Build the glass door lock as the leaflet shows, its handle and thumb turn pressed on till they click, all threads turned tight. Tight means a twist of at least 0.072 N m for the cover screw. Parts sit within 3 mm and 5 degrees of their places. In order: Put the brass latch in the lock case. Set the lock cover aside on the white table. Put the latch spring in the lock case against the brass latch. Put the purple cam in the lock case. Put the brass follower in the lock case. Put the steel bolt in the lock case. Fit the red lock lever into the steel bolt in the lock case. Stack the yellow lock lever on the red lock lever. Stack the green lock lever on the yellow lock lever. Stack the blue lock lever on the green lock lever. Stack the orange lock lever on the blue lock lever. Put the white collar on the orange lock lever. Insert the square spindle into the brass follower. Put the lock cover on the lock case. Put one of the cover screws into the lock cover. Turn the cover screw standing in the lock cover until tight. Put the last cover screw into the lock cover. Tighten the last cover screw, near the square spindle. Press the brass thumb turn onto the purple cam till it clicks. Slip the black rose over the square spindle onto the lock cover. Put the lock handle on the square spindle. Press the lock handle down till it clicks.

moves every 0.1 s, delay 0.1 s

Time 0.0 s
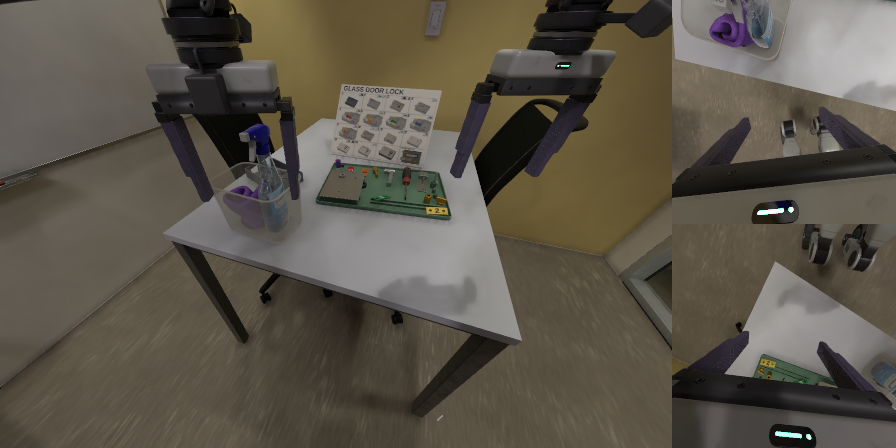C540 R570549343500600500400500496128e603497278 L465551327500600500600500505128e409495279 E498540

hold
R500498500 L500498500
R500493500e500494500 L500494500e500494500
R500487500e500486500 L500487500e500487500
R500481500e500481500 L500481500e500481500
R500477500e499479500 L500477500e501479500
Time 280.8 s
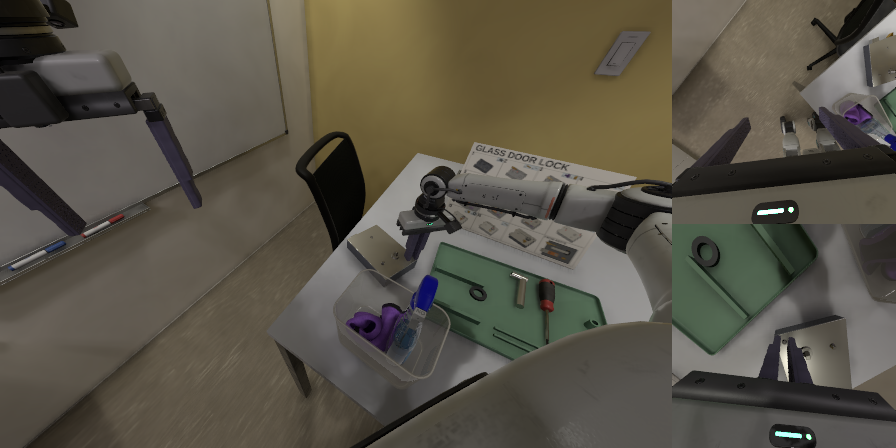C543 R557638361500600500402500479013e607552308 L433551309500600500592500540128e397495243 E477543

hold
hold
R501500500500502500500
R501500500500518500500
R501500500500540500500
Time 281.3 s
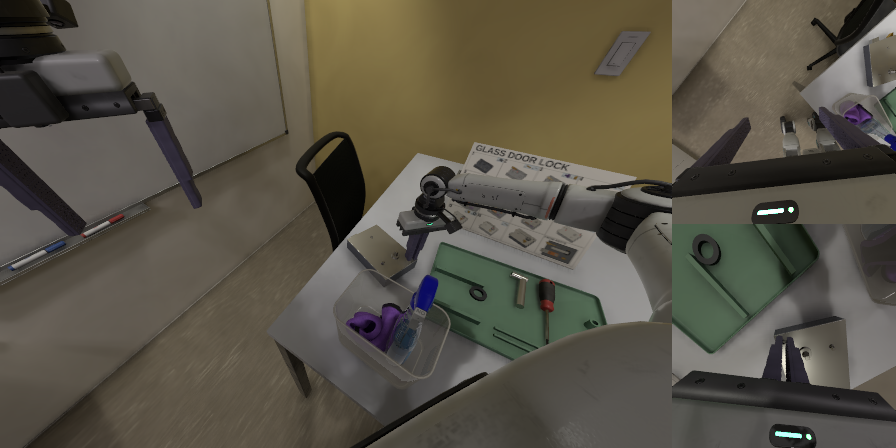C543 R557638361500600500402500482007e607552308 L433551309500600500592500540128e397495243 E477543

R501500500500552500500e500498501
R501500500500555499500
R501500500500555499500
R500500500500555500500
R500500500500555500500
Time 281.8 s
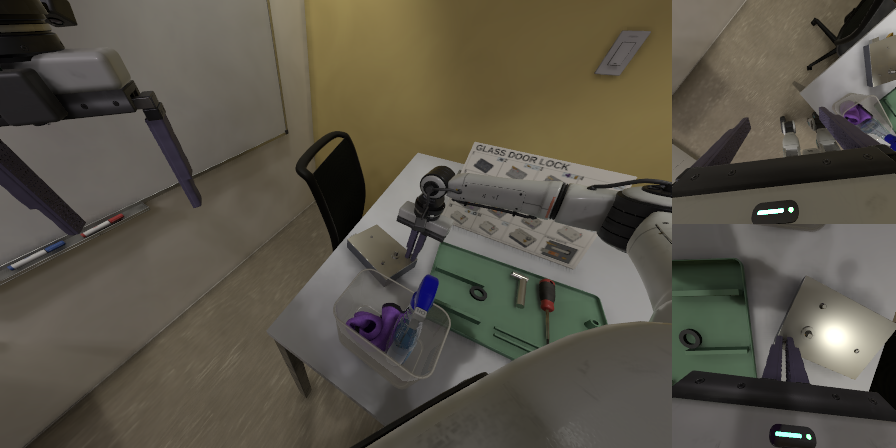C543 R557637361500600500429500571007e607551308 L433550309500600500592500540128e397494243 E477543

R500500500500555500500
R500500500500554500500
R500500500500554500500
R500500500500555500500
R500500500500555500500
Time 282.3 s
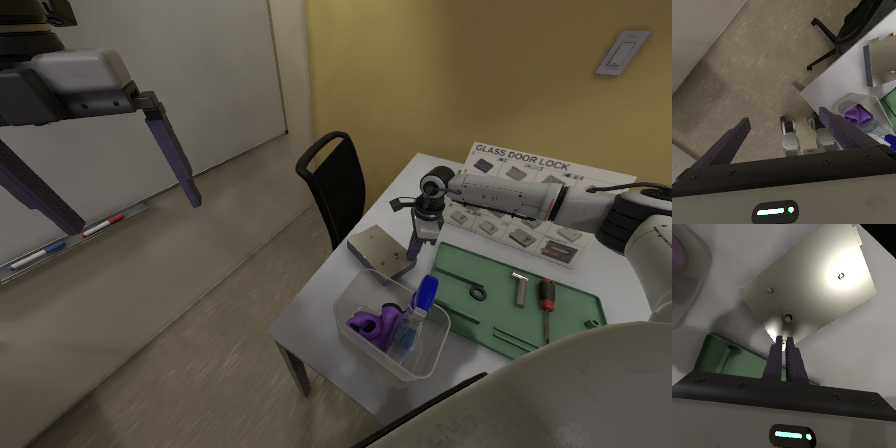C543 R557638361500600500524500597007e607553308 L433550309500600500592500540128e397494243 E477543

R500500501500555500500e500498500
R500500501500555500500
R500500501500555500500
R501500501500555500500
R501500501500555500500
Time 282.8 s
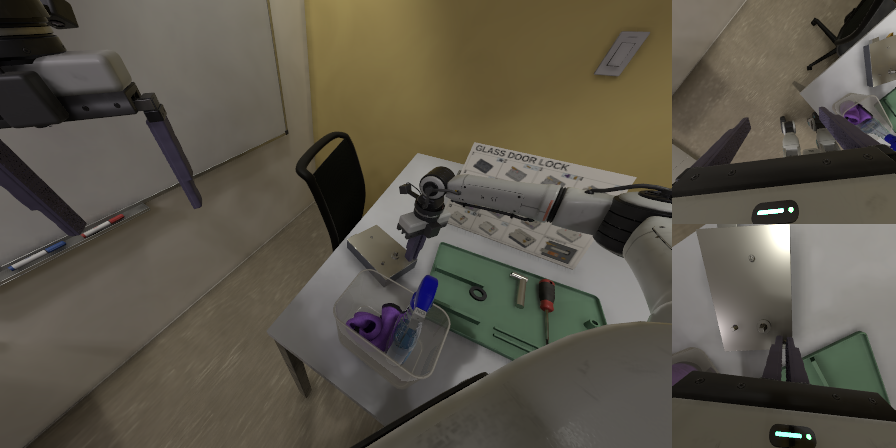C543 R557638361500600500596500530007e606553308 L433551309500600500592500540128e397495243 E477543

R501501501500555500500
R501501501500555500500
R501501501500555500500
R501501501500555499500
R501501501500555499500e500500500
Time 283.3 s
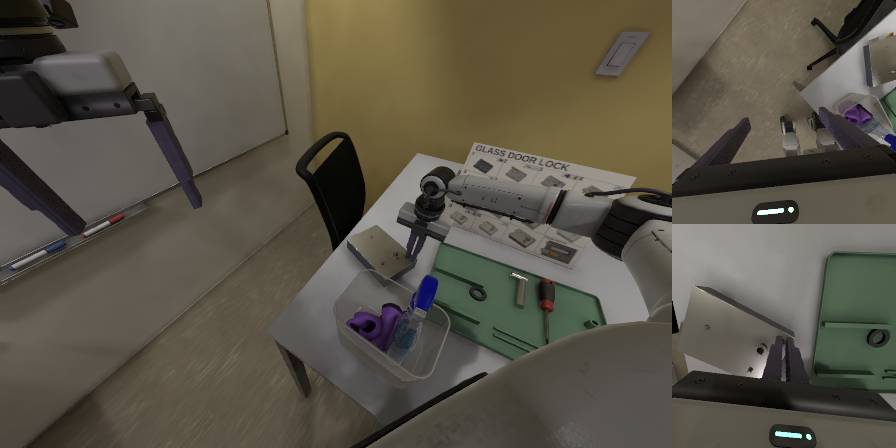C543 R557638361499600499575500433007e607555307 L433551309500600500592500540128e397495243 E477543

R501501501500555499500
R501501501500555500500
R501501501500554500500
R501501501500553499500
R501501501500537499500
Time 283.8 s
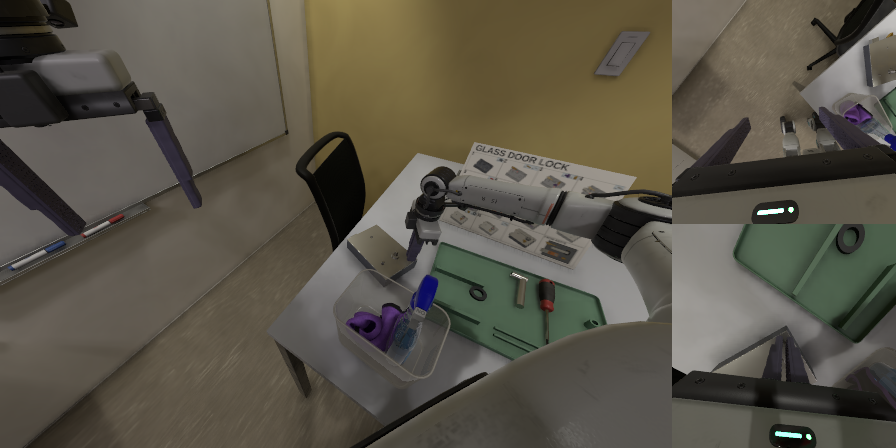C543 R557638361499600500482500402007e607555307 L433551309500600500592500540128e397495244 E477543

R501501501500515500500
hold
hold
R500500500500500500500
hold
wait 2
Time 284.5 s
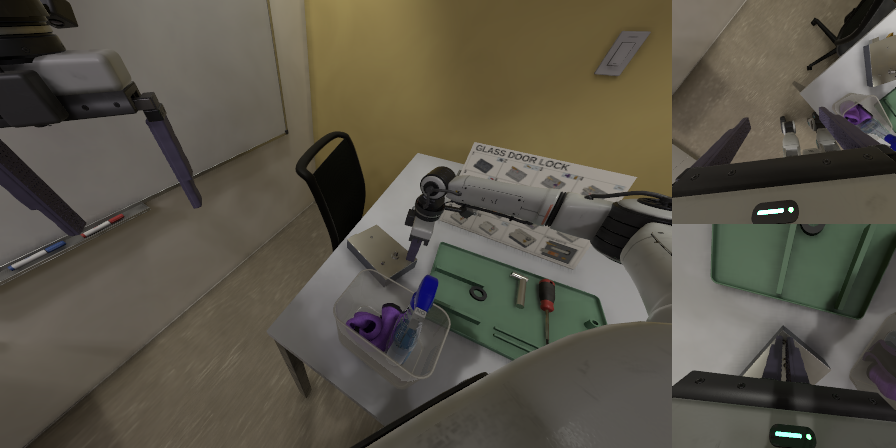C543 R557638361500600500460500408007e607556307 L433551309500600500592500540128e397495243 E477543

R500500500500500500510
R500500500500500500506
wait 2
R500500500500494500500
R500500500500474500500
R500501501500454500500
